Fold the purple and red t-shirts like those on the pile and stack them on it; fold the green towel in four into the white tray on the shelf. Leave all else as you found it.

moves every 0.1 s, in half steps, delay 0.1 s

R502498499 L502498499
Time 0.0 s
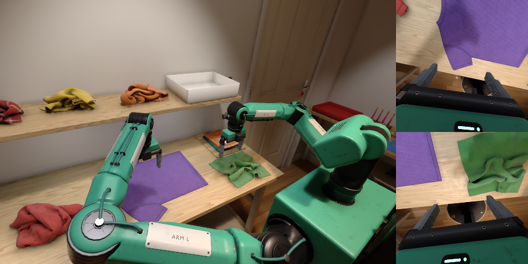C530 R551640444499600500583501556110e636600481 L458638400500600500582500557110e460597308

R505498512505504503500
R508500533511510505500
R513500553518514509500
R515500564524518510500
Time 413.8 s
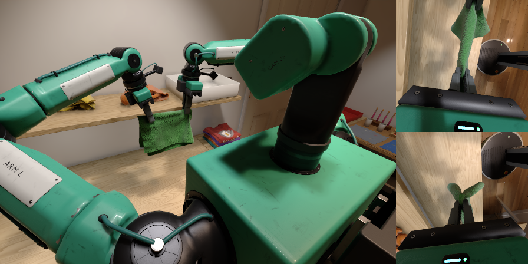C530 R495581427489599493552500414007e594521440 L465583409525596515552500414009e404554324

R500456498e496460501 L500458498e501460504
R502456499e496460501 L503456497e501460504
R502456499e495460503 L503456497e501460504
R503456497e495460503 L503454497e501458504
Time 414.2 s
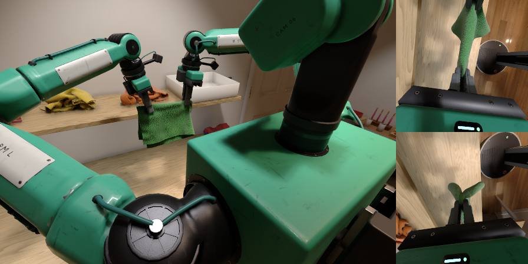C530 R495572427489599493552500414007e594512440 L465574409525596515552500414009e404545324

R503454497e496458501 L500454498e501458504
R502456499e496458501 L500456498e501460504
R500454498e496458501 L500454498e501458504
R500454498e496460501 L502452499e501458504
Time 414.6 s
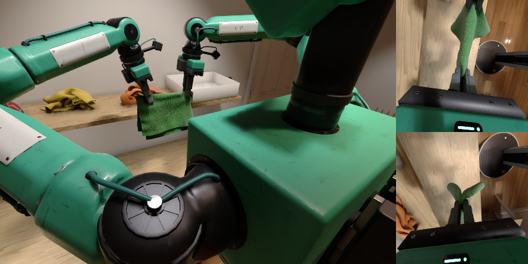C530 R495563427489599494552500414007e594503440 L465565409525596515552500414009e404536324

R502456499e496462501 L502456499e501460504
R502458499e495462503 L503460497e501462504
R502454499e495460503 L503456497e501458504
R503454497e496458501 L501452496e501458504
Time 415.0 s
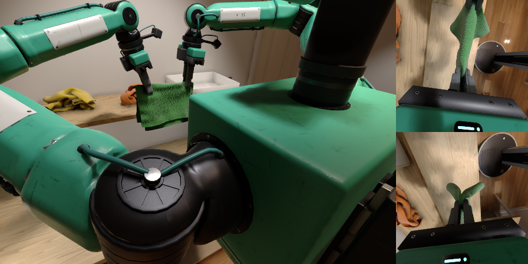C530 R495554427489599493552500414007e594494440 L465556409525596515552500414009e404527324

R503456497e496460501 L500454498e501460504
R502456499e496460501 L502456499e501460504
R500456498e494460500 L502456499e501460504
R502456499e494460500 L503456497e501460504
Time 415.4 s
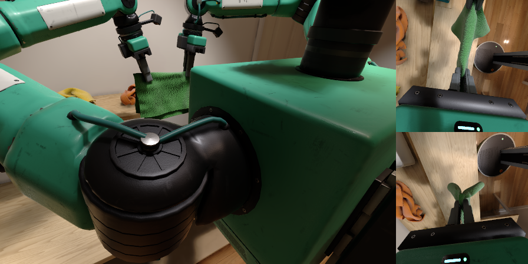C530 R495545427489599493552500414007e594485440 L465547409525596515552500414009e404518324

R502456499e496460501 L501456496e501460504
R502458499e495462503 L501458496e501460504
R503464497e493462502 L502464499e501464504
R503472497e493468504 L502472499e501470504
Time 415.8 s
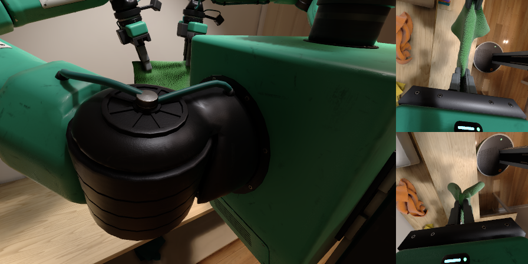C530 R495536427489599493552500414007e594476440 L465538409525596515552500414009e404509324

R500482498e493480502 L500482498e501482504
R500492498e493496502
hold
R502496499 L503496497
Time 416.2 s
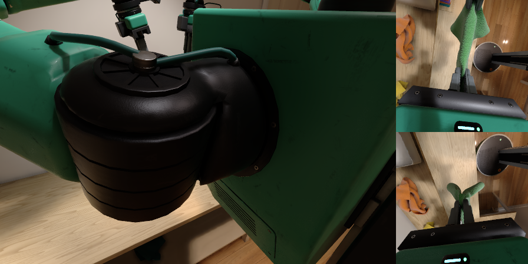C530 R495533427489599493552500414007e594471440 L465535409525596515552500414009e404504324

hold
hold
hold
B501496500
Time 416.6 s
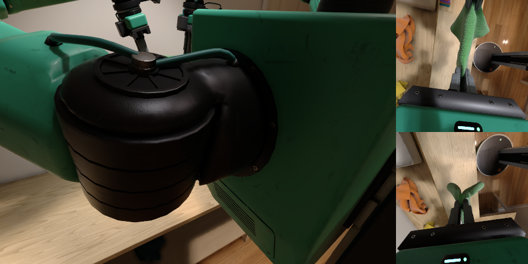C530 R495533427489599493552500414007e594471440 L465535409525596515552500414009e404504324

B501487500
B502475501
B503464501
B505455501
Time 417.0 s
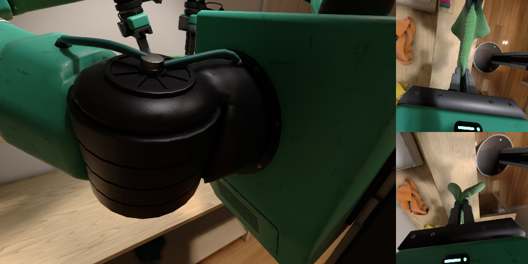C530 R497532429490599494552500414007e598471443 L467535411526595516552500414009e408504327

B505446501
B506439501
B506435501
B507433501
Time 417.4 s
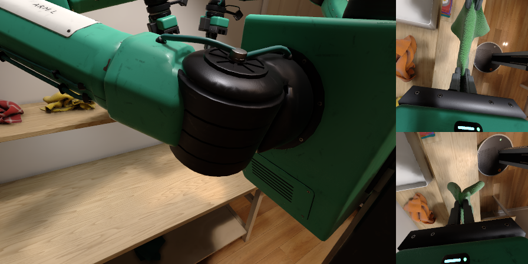C530 R516533444489599493552500414007e614471457 L485535426525596515552500414009e425504341

B507431501
B506432502
B506435502
B506440501
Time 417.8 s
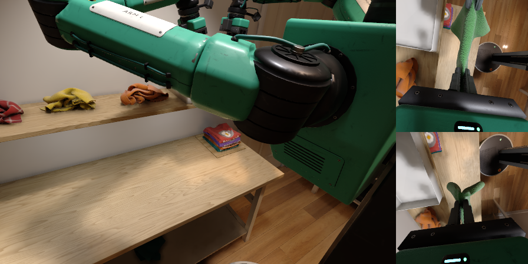C530 R537533462489599493552500415007e635471476 L507535443525596516552500415009e446504358

B505447500
B504455500
B503465501
B502476501
